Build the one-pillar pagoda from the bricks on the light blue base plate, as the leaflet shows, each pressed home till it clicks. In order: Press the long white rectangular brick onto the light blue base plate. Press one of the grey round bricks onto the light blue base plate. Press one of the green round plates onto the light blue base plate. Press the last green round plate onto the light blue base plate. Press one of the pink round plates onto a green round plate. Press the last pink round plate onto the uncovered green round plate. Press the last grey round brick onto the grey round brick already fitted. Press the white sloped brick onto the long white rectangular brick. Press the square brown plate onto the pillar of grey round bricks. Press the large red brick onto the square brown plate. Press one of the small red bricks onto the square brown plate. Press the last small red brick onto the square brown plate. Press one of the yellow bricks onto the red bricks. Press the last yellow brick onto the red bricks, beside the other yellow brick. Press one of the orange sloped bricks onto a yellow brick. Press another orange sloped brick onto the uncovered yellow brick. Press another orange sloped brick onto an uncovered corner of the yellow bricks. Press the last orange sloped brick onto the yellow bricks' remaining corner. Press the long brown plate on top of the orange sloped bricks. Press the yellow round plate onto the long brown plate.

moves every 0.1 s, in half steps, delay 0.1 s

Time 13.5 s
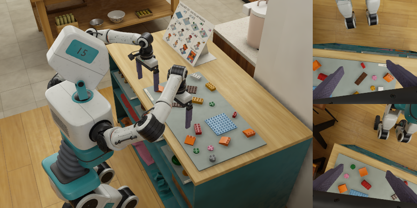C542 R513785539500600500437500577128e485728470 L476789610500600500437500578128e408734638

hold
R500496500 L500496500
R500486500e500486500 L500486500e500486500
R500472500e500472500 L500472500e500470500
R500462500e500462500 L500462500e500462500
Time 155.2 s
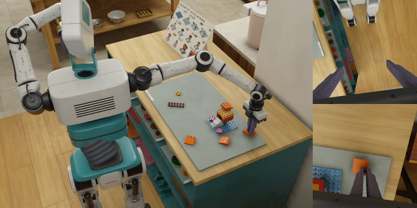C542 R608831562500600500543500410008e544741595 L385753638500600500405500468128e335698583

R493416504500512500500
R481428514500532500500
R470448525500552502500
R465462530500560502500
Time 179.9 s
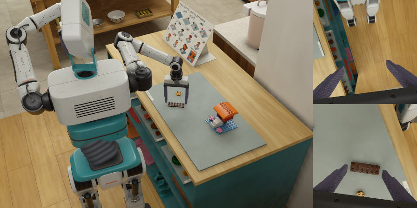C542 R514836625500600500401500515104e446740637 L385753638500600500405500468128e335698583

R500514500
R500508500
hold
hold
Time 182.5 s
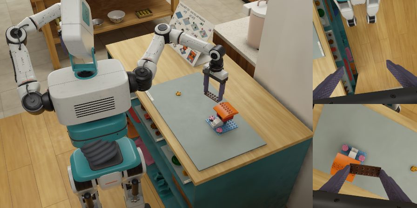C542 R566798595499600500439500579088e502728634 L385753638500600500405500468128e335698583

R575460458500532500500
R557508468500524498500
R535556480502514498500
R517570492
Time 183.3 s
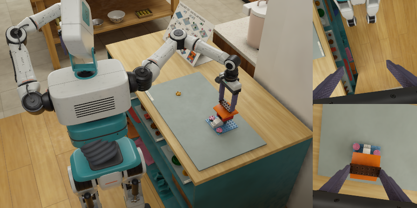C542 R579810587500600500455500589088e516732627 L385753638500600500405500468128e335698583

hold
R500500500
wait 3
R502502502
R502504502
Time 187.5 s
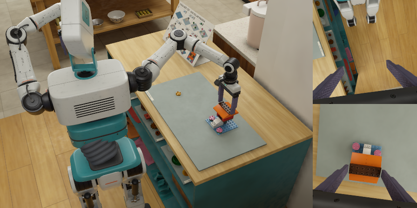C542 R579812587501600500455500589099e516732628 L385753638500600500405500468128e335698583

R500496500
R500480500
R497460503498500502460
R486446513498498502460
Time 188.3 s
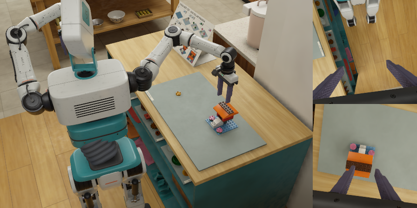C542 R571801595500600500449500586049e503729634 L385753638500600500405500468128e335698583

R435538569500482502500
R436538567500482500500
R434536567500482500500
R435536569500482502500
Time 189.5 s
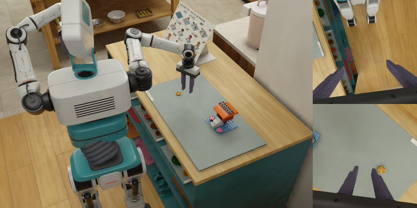C542 R527826641500600500418500558040e454738640 L385753638500600500405500468128e335698583

R460524543500488502500
R472518531500492502500
R481512518500496500500
R492506510502498500500
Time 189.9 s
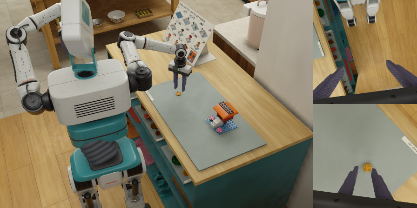C542 R519831649500600499414500551040e448740638 L385753638500600500405500468128e335698583

hold
hold
hold
R500512500
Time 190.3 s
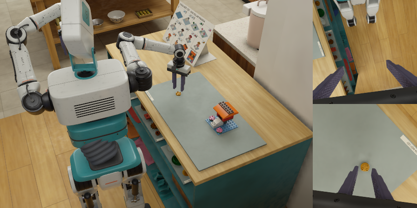C542 R519831650500600500414500551040e448740638 L385753638500600500405500468128e335698583

R500526500
R500530500
R500528500
R500522500
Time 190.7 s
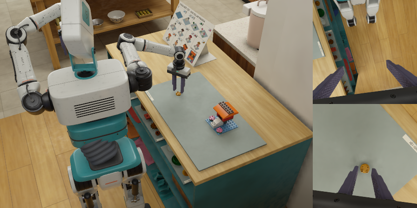C542 R519836650500600500414500551040e449743639 L385753638500600500405500468128e335698583

R500516500
hold
hold
R500500500500500500460
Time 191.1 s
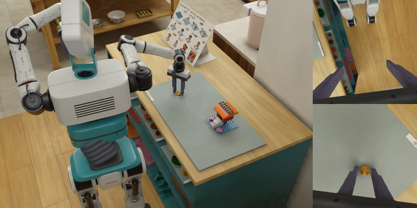C542 R519839650500600500414500551040e449745639 L385753638500600500405500468128e335698583

hold
hold
hold
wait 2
R500496500500498500500
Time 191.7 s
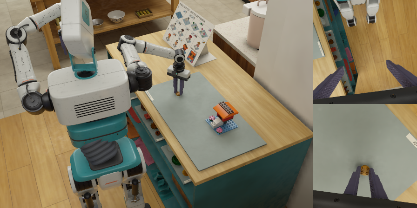C542 R519839650500600500414500551025e450745639 L385753638500600500405500468128e335698583

R507486492500496500500
R519474482500492500500
R535466464500484500500
R548462447500476500500
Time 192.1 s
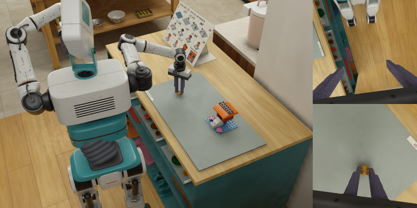C542 R522835647500600500411500546024e452742640 L385753638500600500405500468128e335698583

R557462439500472500500
R564460433498470500500
R566460433498470500500
R564460433500470500500
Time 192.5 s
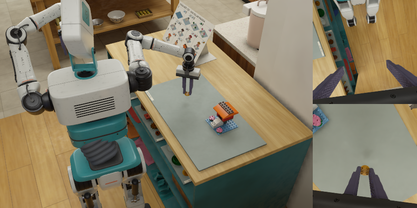C542 R533827635500600500404500528024e461740641 L385753638500600500405500468128e335698583

R564460433500470500500
R564458433500470498500
R564458433500468498500
R564460433498468500500
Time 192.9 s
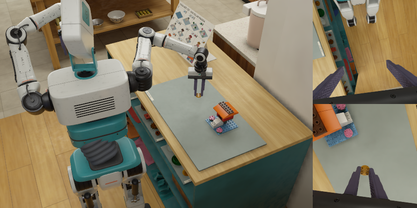C542 R547818620500600501400500505024e477736642 L385753638500600500405500468128e335698583

R564460433498470500500
R564460433500470498500
R564460433502470498500
R564460433500470500500
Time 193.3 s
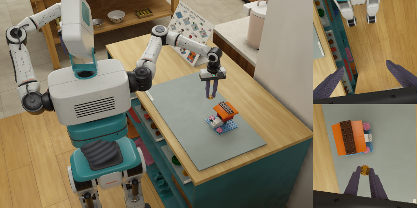C542 R563808603500600500402500478024e500731636 L385753638500600500405500468128e335698583

R564466435500470500500
R557478441500472498500
R540506457500482498500
R523532475500490498500
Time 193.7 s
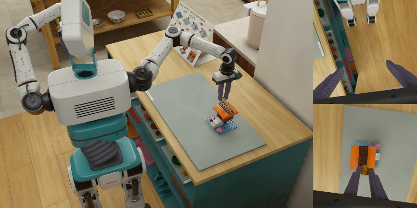C542 R575802590499600500409499459024e512729630 L385753638500600500405500468128e335698583

R512536491
R504528499
R500514500
hold
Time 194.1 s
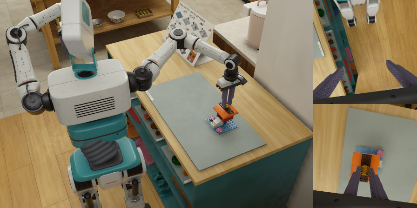C542 R579809587500600500411500455024e516731627 L385753638500600500405500468128e335698583

hold
R500504500
R500508502
R500512502
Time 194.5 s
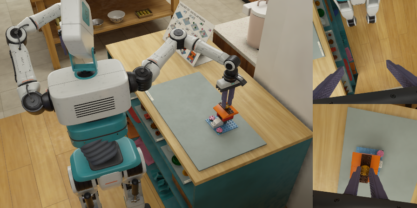C542 R579810587500600500411500455024e516731627 L385753638500600500405500468128e335698583

R500512500
R500516500
R500520500
R500518500
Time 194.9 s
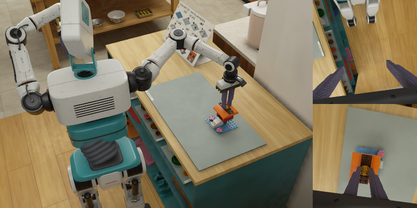C542 R579811587500600500411500455024e516731627 L385753638500600500405500468128e335698583

hold
hold
R500508500
R500502500500500500511
R500500500
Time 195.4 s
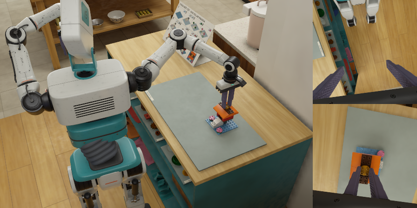C542 R579811587500600500411500455024e516731628 L385754638500600500405500468128e335698583

hold
hold
R500496500
R500480500
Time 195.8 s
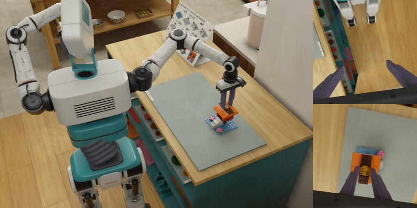C542 R579811587501600500411500455035e516731628 L385753638500600500405500468128e335698583

R496460501
R483442497500500502500
R468434493500500502540
R442448488500500500540
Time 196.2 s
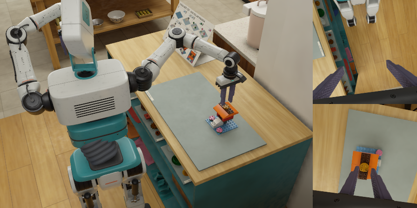C542 R576800587500600500411500455035e513728629 L385753638500600500405500468128e335698583

R419468482500500500540
R417484483500500502540
R429492484498500502540
R446496487498500502540
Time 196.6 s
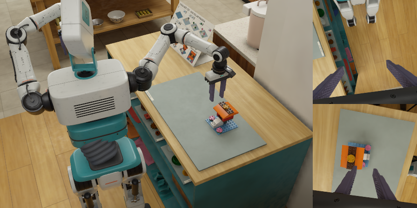C542 R560794583501600501411501455069e502726634 L385753638500600500405500468128e335698583

R461496492498500502540
R479498496500500502538
hold
R500502498
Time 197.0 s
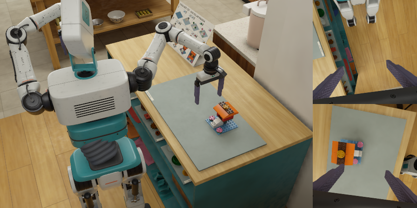C542 R553793582500600501411501455128e500725635 L385753638500600500405500468128e335698583

hold
hold
hold
hold
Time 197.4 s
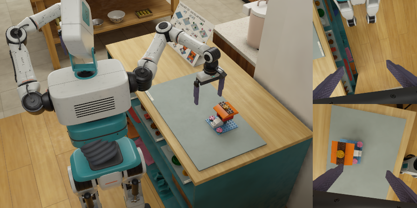C542 R553793582500600500411500455128e500725635 L385753638500600500405500468128e335698583

hold
hold
hold
hold
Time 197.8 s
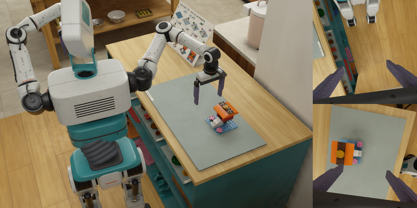C542 R553793582500600500411500455128e500725635 L385753638500600500405500468128e335698583

hold
hold
hold
hold
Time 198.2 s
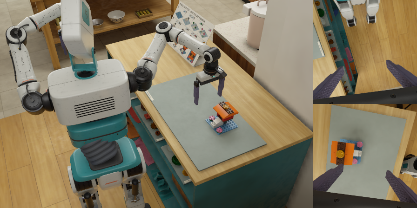C542 R553793582500600500411500455128e500725635 L385753638500600500405500468128e335698583

done
